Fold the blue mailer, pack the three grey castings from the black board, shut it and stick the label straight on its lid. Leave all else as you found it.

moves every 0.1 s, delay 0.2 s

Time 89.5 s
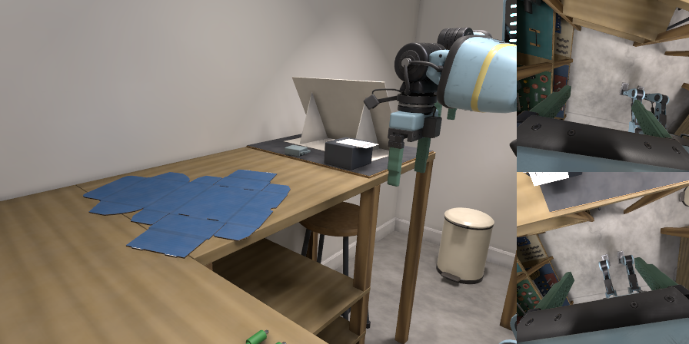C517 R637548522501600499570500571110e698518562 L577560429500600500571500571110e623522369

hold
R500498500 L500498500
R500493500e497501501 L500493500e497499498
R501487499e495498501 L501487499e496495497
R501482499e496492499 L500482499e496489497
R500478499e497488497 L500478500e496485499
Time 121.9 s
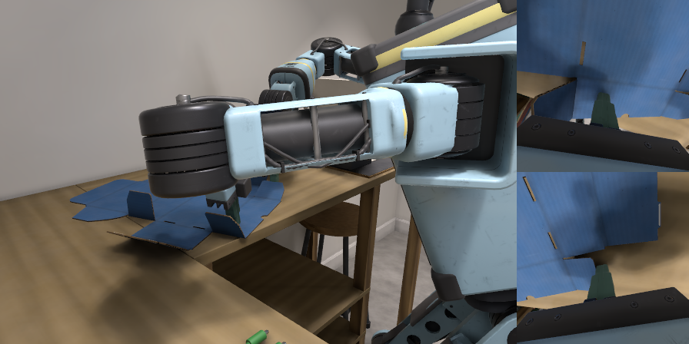C517 R515586496500600500539500592000e556503555 L491591441511596526537472589000e485526350

R492482483
R491486481
R490490479
R490493478
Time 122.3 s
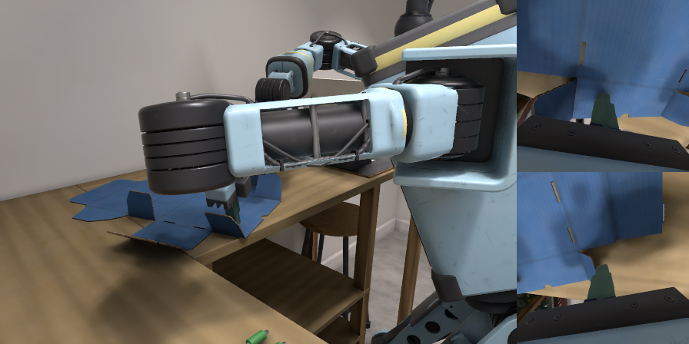C517 R513579490500600500539500592000e554498552 L491591441511596526537472589000e485525351

R490498478497500502500
R489503478494500503500
R490507479492500503500e494507496
R491511480491500503500
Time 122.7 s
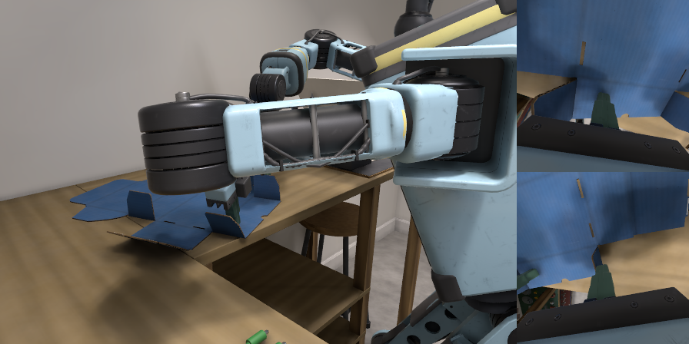C517 R509576481498600497539503592000e549498545 L491591441511596526537472588000e485525351

R492515482491500504500
R493519484491500504500
R495521490492500503500
R497522496493500503500
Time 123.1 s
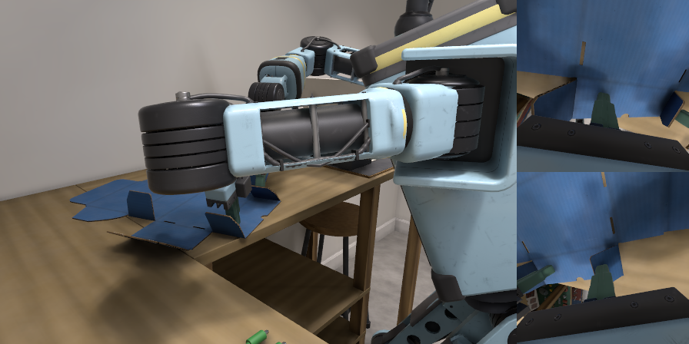C517 R505582472493599484538517591000e546502544 L491591441511596526537472588000e485525351

R498518499495500502500
R499512500497500501500
R499506500
hold
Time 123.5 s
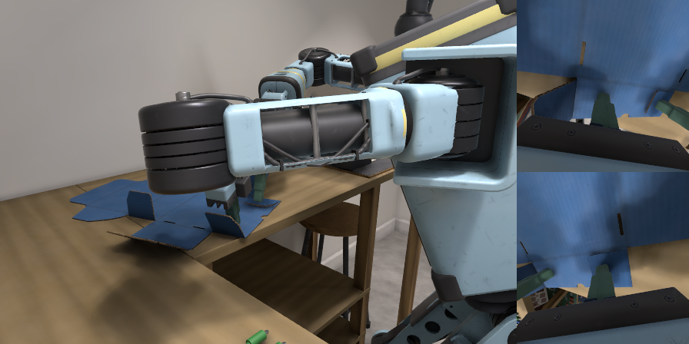C517 R504589470490596475537527589000e546510547 L491591441511596526537472589000e485525351

hold
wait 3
L497486494496499501500
L495467487492499503500
L491459477489500505500
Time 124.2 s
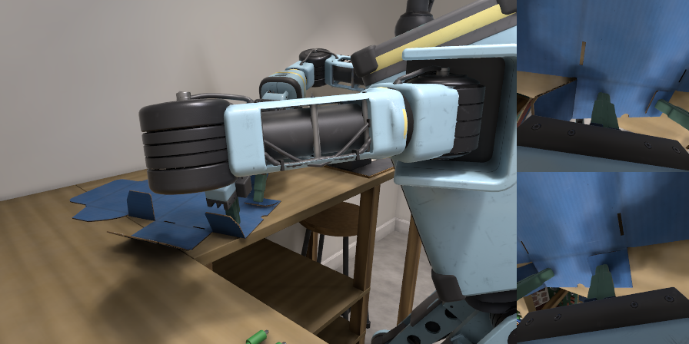C517 R504589470489596474537528589000e547511547 L491591441510596526537472588000e485525351

L487464467486500506500
L483477459486500505500e507480486
Re499499499 L481491456489500504500e511488478
L484503463493500502500e510498479
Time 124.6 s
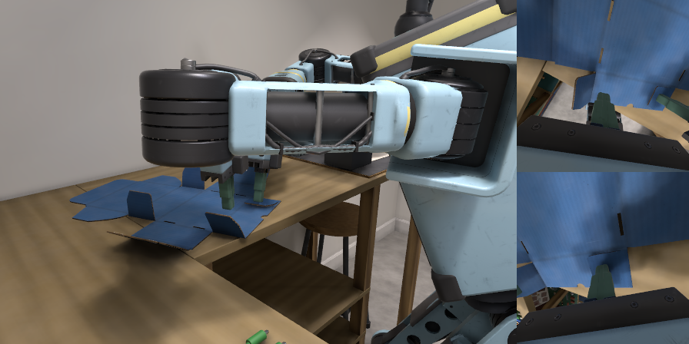C517 R504589470489596474537528589000e547511547 L488577431504599511538488592000e486516348

L489511475e508504483
L495517490
L499517501
L502512506
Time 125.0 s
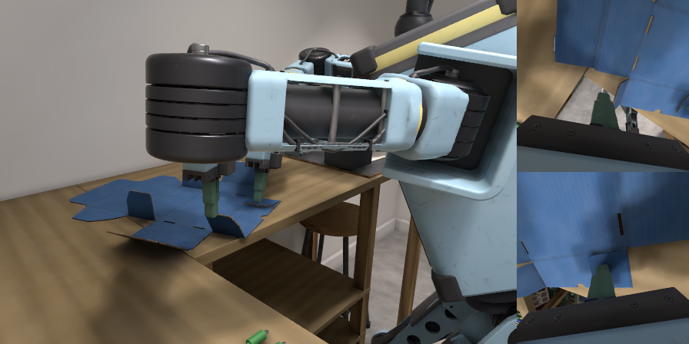C517 R504589470489596475537528589000e546510547 L481577416500600500538500592000e490514339

L503503509
L505495514
L506490518
L507490520
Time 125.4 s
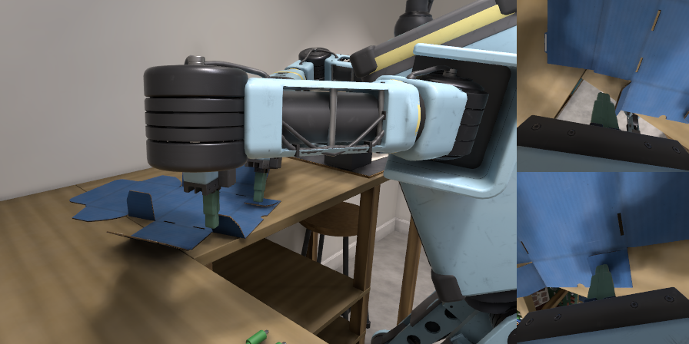C517 R504589470489596475537528589000e546510547 L482581418500600500539500592000e489516341

L508494521
L509499522503500499500
L509503523507500497500e497502509
L508507522508500496500e497505507
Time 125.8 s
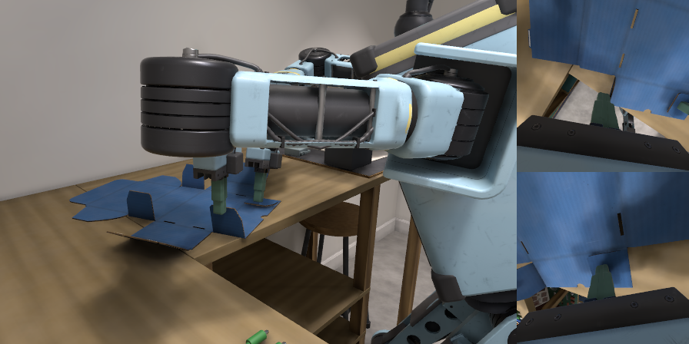C517 R504589470489596475537528589000e546510547 L485577426500600500538500592000e486514349

L507511521509500496500e498509505
R500506501 L507516518509500496500
L505517516509500497500
L504522510508500497500
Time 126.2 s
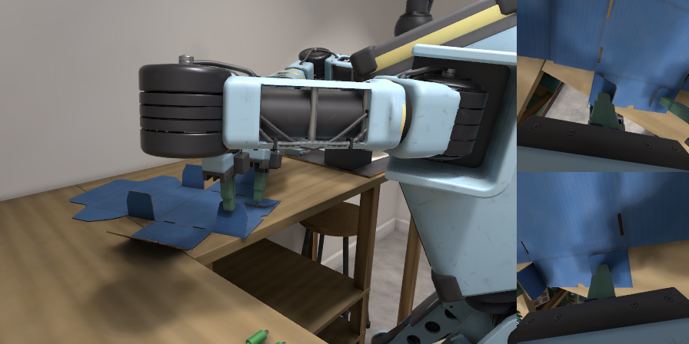C517 R504589470489596474537528589000e546510547 L489580436505599511538488592000e484517353

L501522505507500497500
L500518501505500498500
R500502501 L499509500
R502484506504499498500 L497486495498500501500
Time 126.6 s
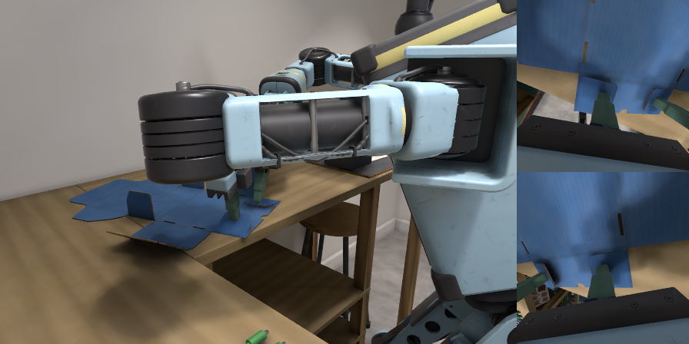C517 R504589470489596474537528589000e547510547 L491589440509597523537476590000e485523351

R504463510507499497500 L495465489494500502500
R504456509507500498500 L496457489494500503500e501472499
R504465506505500498500 L499466492495500502500
R502481504 L499481496497500501500
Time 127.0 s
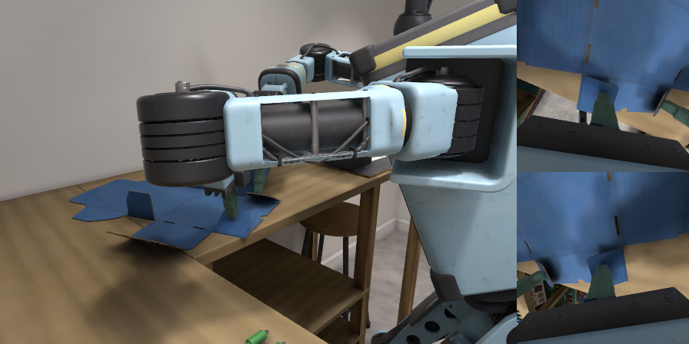C517 R505582472492597479537523590000e548505547 L490583438509597521537477590000e485521350

R500495502501500499500
L499500500499500500500
hold
L501500500
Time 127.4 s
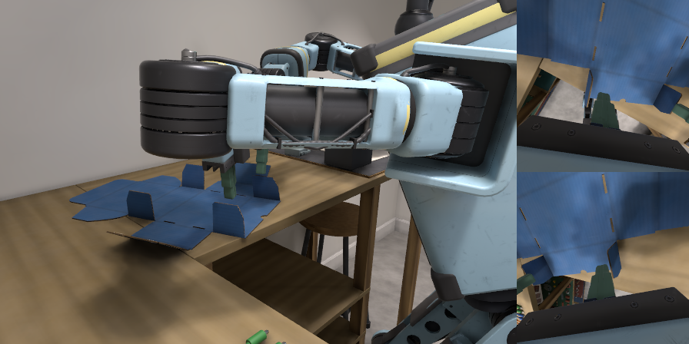C517 R506572474493598484537518591000e549499547 L489573436507598517537482591000e485515350

R500500500
hold
hold
R484499510502485501540e498503499
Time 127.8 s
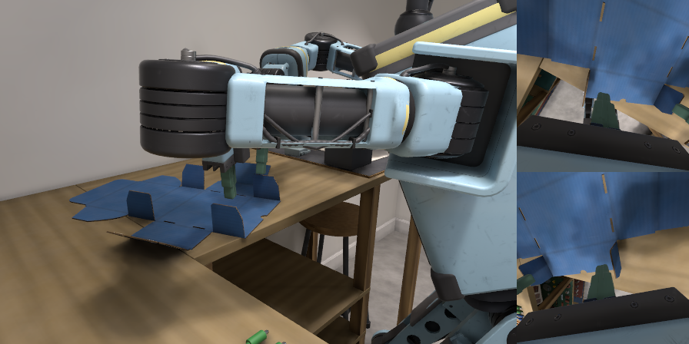C517 R506572474494598484537517591000e549499547 L489573436506599516537483591000e485514350

R469498519504469502540e494506495 L502501502
R463498523505463501540 L512505513498500502500
R462498523505463501540 L524509525497500504500
R463498524504463502540 L530511530496500504500e490495545
